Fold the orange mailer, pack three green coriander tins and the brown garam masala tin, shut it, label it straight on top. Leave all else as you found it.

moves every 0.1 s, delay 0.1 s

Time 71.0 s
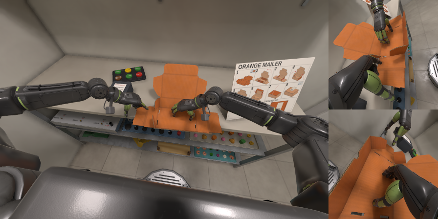C553 R521635335499600501404499530080t516498624i521593626m504593625r487595622l472596607e603579283 L456623336500600501409501459071t515512623i515395624m506457574r490460566l478461560e376555288 E508554

L484499500
hold
hold
hold
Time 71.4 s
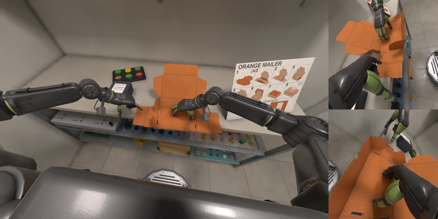C553 R521635335499600501404499530080t516498624i521593626m504593625r487595622l472596607e603579283 L450623336500600501409501459072t515512623i515395624m506457574r490460566l478461560e372555282 E508554

hold
hold
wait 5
R503507496t499502501m500501501 L499500499500494496500t500488502i500511502
R503496496t499499501i500505500m500504501r500503500l500502499 L497501498501488491500t500483502i500516502
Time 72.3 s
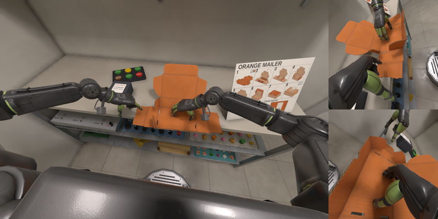C554 R521635335499600501404499530080t516498624i521593626m504594625r487595622l472596607e603579283 L450623336501600501409501458071t515512623i515395624m506457574r490460566l478461560e372555282 E508554

R501483495499503498500t499492500i500505501m501508501r500507500l500506497 L495501495502484487500i500515501
R499470493499508498500t500489498i500511498m501510500r500510500l500507496 L494500493502481484500t500490500i500511500
R499470487498516497500m500509499r500509500l499507496 L493500492503479483500t500491499i500510499
R500478483497522497500m500505500 L494501492503480484500t500490500i500511500
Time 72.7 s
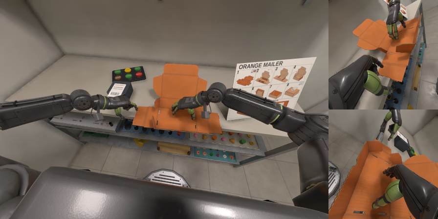C554 R521627332502600498407502537096t515490624i521602625m504603625r487604622l473601604e605575282 L449623334521598506425520437044t515495625i515413626m506457574r490460566l478461560e368556271 E508554

R500487486497518498500m500502500l499504498 L497501494502486489500t500498500i500502500
R501494492498511499500t500499500i500504499 L500500497500492493500t500487499i501512499m500500498r500500498l501500498
R501497495499508499500 L500500499500494495500t500498500i500502500m500500501r500500499l501500500
R501497495499507499500 L499500499501494496500t500497500m500500501
